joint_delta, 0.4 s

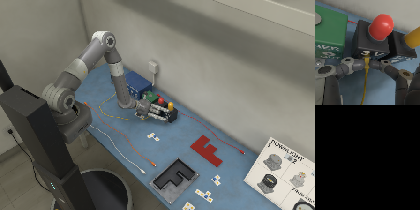R joints -6 70 -17 119 33 -60 103, 597 -195 43, 65 -42 -64, -25 -91 34, 6, tips 0 -17 157, 30 126 156, 0 13 159, -30 123 158. Torso joints 894. Base. Camera -423 -861 1324, 59 38 -71, 54 -84 -1

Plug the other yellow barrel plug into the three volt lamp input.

R501500500499499501500512t500493500i500500500m500508500r500501499 B500500500
